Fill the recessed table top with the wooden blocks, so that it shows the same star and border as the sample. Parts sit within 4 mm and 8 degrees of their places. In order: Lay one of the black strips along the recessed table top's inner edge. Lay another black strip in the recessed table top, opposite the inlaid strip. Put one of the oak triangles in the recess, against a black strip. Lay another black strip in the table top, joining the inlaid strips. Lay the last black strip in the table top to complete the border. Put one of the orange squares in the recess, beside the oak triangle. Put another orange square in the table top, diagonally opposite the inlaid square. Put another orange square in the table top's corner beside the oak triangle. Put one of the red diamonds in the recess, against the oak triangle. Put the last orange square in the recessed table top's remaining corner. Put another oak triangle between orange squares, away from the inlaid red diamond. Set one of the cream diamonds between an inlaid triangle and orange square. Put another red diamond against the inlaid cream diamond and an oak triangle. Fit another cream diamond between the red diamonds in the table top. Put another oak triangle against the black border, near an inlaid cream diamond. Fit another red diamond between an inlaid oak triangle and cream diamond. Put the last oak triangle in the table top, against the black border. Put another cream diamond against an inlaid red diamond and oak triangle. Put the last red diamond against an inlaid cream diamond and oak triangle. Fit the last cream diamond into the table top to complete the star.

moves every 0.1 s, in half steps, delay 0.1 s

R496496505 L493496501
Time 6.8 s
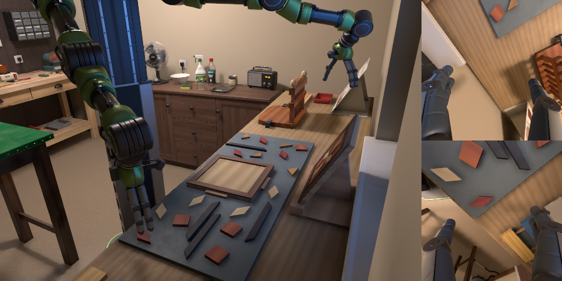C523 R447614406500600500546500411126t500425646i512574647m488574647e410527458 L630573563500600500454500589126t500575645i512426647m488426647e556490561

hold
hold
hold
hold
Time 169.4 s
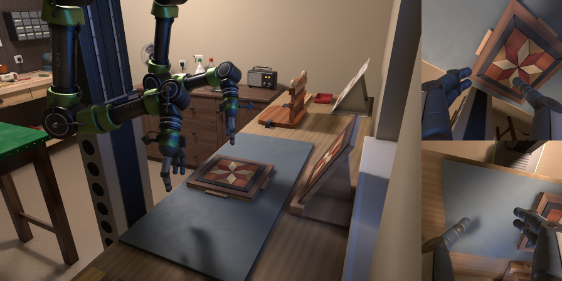C523 R467610438500600500521500598075t500454645i512546647m488546647e387569462 L515610515500600499501499400072t500546645i512457646m488457646e438568570

L556500644503486499500
L548500641502486501500
L542500631502486501500
L532500614503488499500
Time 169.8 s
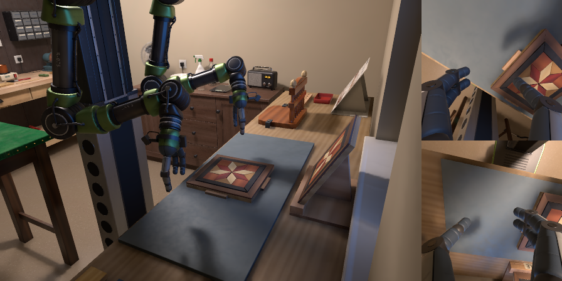C523 R467610438500600500521500598075t500454645i512546647m488546647e387569462 L525609538500600499509499400075t500547646i512454647m488454647e438569558

L524500591503490499500
L514500565
L508500543
L502500525502498501500
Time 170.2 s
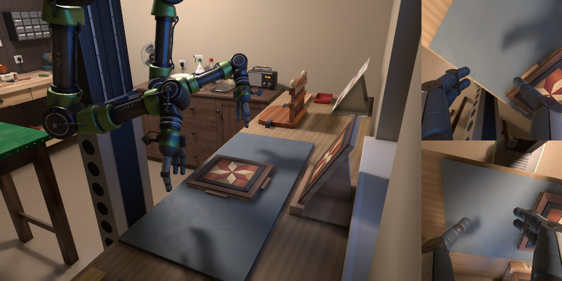C523 R467610438499600500521500598075t500454645i512546647m488546647e387569462 L529609553501600499515499401075t500547646i512454647m488454647e444571553

L501500513
hold
hold
hold
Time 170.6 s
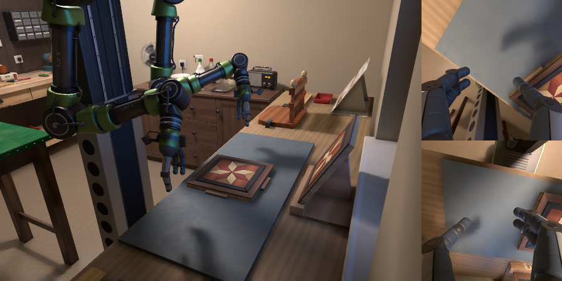C523 R467610438499600500521500598075t500454645i512546647m488546647e387569462 L530610557501600499516499401075t500547646i512454647m488454647e445571553

hold
hold
hold
hold
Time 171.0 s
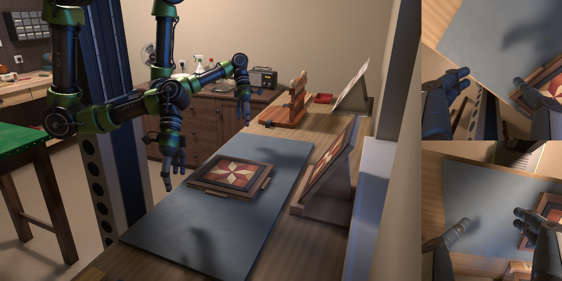C523 R467610438499600500521500598075t500454645i512546647m488546647e387569462 L530610557501600500516500401075t500547646i512454647m488454647e445571553

hold
hold
hold
hold
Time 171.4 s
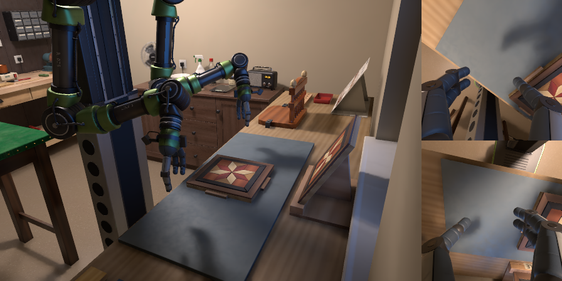C523 R467610438499600500521500598075t500454645i512546647m488546647e387569462 L530610557501600500516500401075t500547646i512454647m488454647e445571553

done
